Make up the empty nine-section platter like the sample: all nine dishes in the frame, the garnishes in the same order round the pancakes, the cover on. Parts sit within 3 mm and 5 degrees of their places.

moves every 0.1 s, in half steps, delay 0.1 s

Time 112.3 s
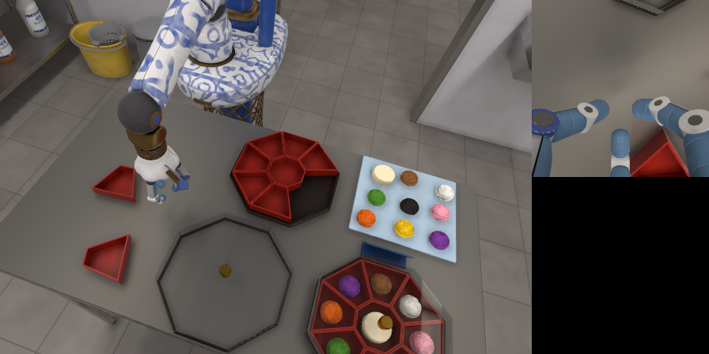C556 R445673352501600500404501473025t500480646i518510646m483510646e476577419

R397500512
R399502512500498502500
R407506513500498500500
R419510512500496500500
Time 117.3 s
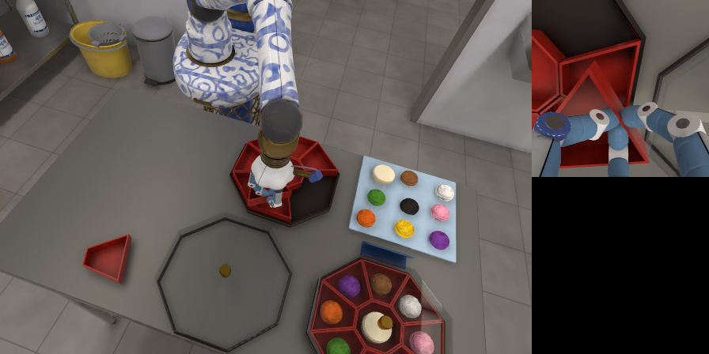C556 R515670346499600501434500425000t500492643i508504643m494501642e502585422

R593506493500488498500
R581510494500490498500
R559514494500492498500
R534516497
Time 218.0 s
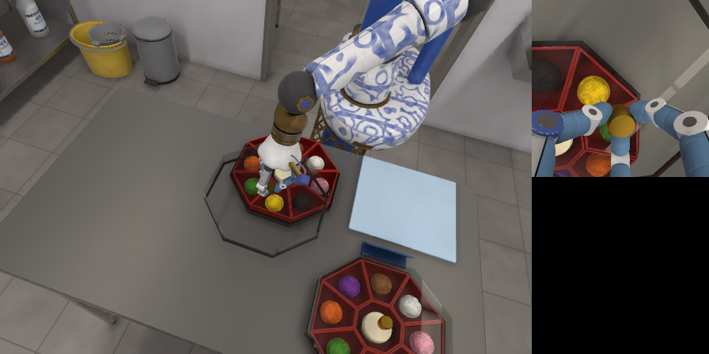C556 R514662351488598484401490511018t500484646i515509646m485508646e589566390

R540498577
R538500573e522468552
R531500561502502498500
R523500544
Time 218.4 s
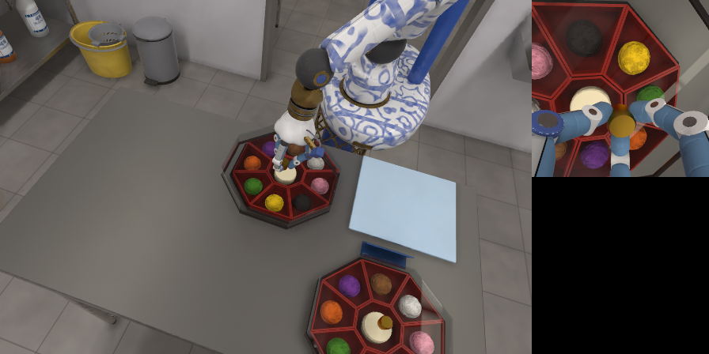C556 R524663369488598484401490511018t500484646i515509646m485508646e594556406

R512500527
hold
hold
hold
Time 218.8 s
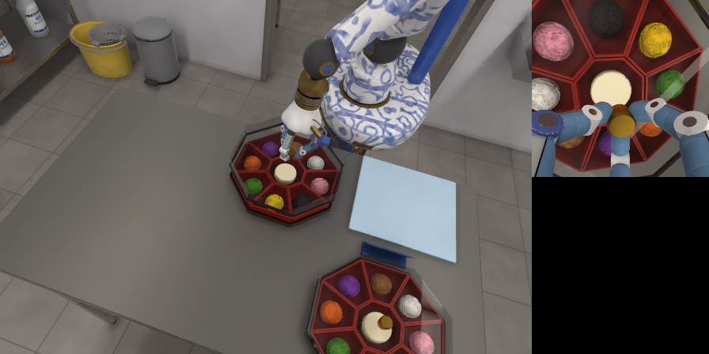C556 R526663374489598485401491511018t500484646i515509646m485508646e595554408

R500498500
R500500500
R500506500
R500512500500500498500
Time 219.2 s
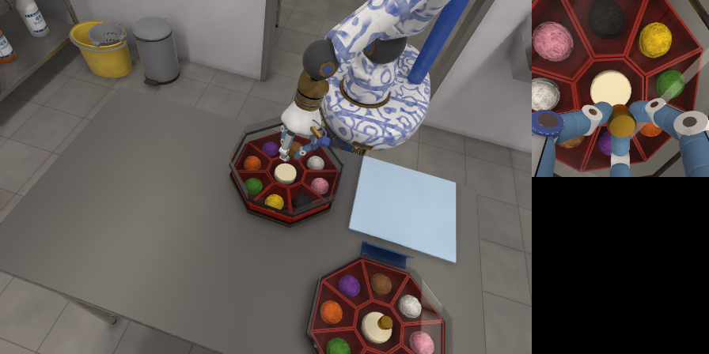C556 R526663374489598485401490511018t500484646i515509646m485508646e595555408

R500516500502500498500
R500516502502500498500
R500518500
R500520502
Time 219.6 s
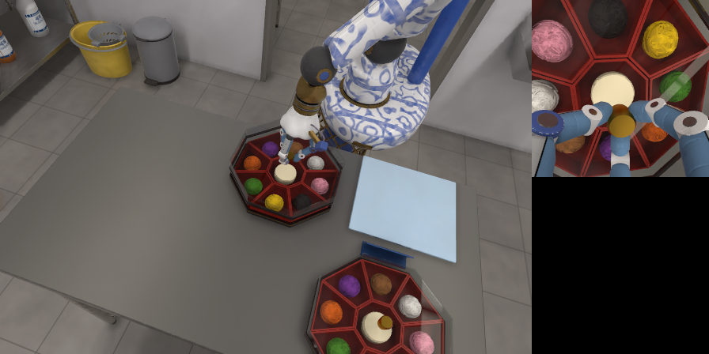C556 R526667374490599486401492511018t500484646i515509646m485508646e593556405

R500518500
R500516500
R500512500
R500508500
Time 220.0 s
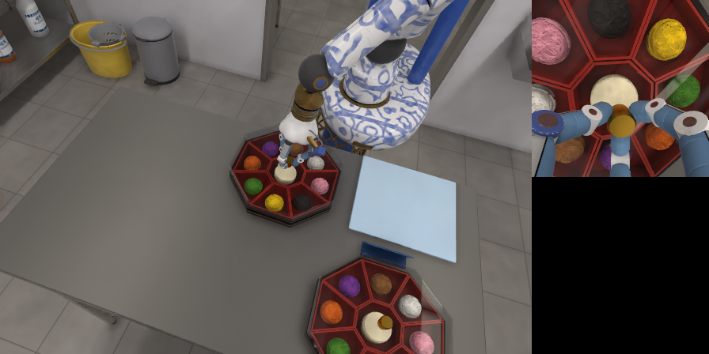C556 R526671374490599486401492511018t500484646i515509646m485508646e591557403

hold
Ri470481477m530484477
hold
hold
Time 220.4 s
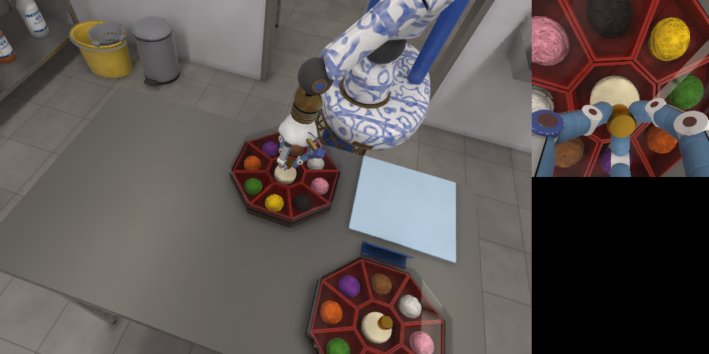C556 R526673374490599486401492511018t500484646i515509646m485508646e591558402

R500500500t500513494i483489491m517491491
Rt500501500i499500500m500499500
Rt500499500i500501500m499500500
Rt500499500i501501500m499501500
Rt500498499i501500499m499501499
Rt500497499i502501499m498501499
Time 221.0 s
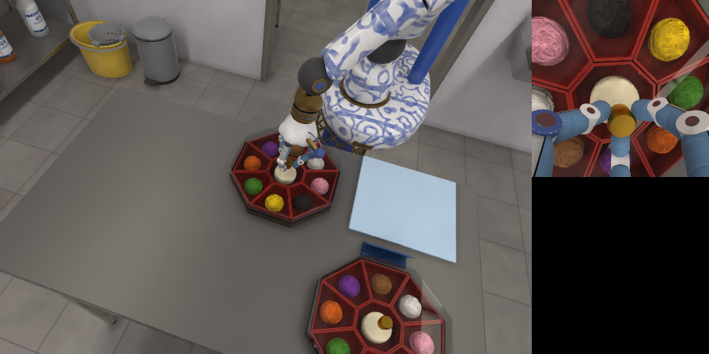C556 R526673374490599486401492511023t500481646i517510647m483510646e591558402

Rt500492500i506503499m494503500
Rt500492501
Rt500493501i504502500
Rt500495502m497502501
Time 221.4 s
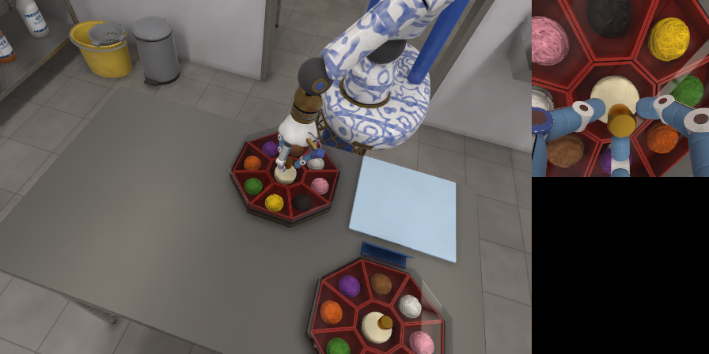C556 R526673374490599486401492511035t500475646i522513646m478512646e591558402

R500490500t500490501i505503501m492504501
R500474500t500483501i510506501m486508501
R502452502t500483500i514508500m485509500
R502432502t500491500i511506500m490506500
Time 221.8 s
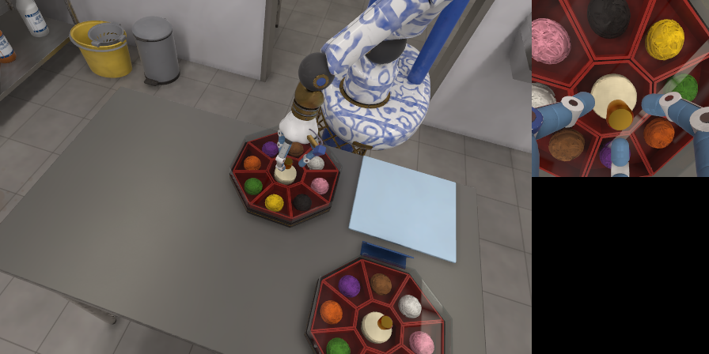C556 R526669374490599486401492511055t500462647i529517647m469517647e592557404

R504426506m496503500e529482540
R507428509t500501500
R513434513
R515440519
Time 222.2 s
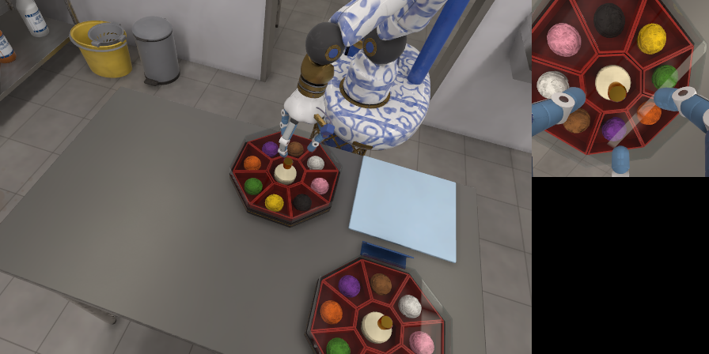C556 R528653375490599486401492511070t500457647i537521647m463522647e597552413

R520446524
R526452526
R529458534
R535464541
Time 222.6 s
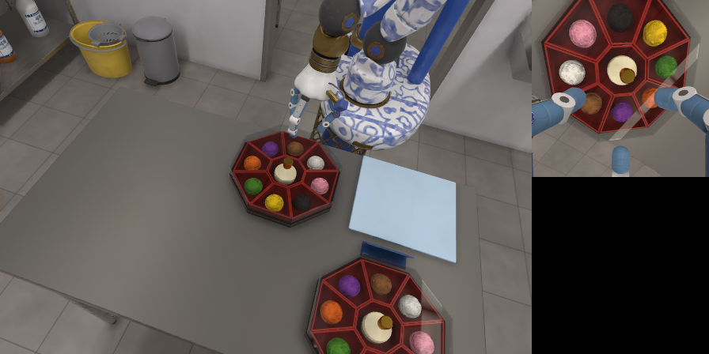C556 R533641382490598486401492511070t500457647i537521647m463522647e608551423

R537470541
R533474537
R522482526
R511492511
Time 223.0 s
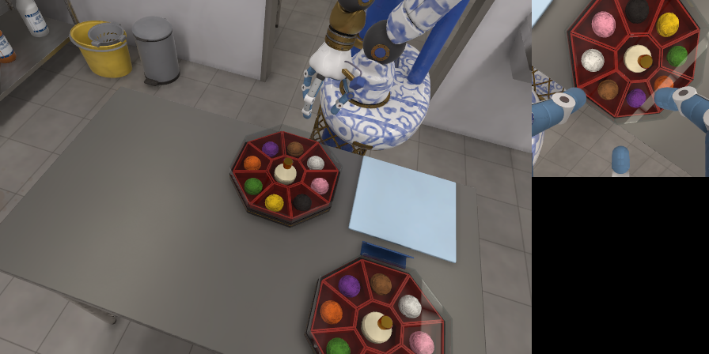C556 R539635389490598486401492511070t500457647i537521647m463522647e619554425

hold
hold
hold
hold
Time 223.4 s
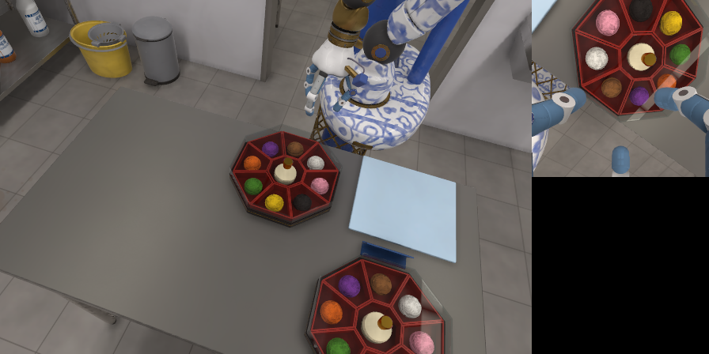C556 R540635390490599486401492511070t500457647i537521647m463522647e621554425

hold
hold
hold
hold
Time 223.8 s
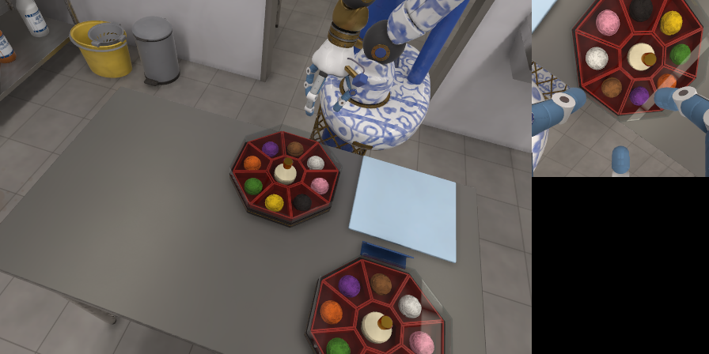C556 R540635390490599486401492511070t500457647i537521647m463522647e621554425

hold
hold
hold
hold
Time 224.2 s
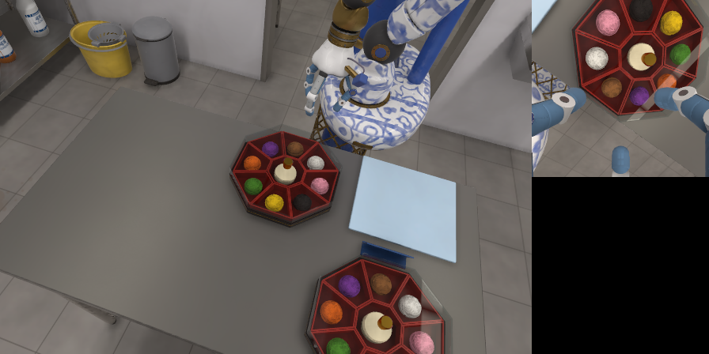C556 R540635390490599486401492511070t500457647i537521647m463522647e621554425

done
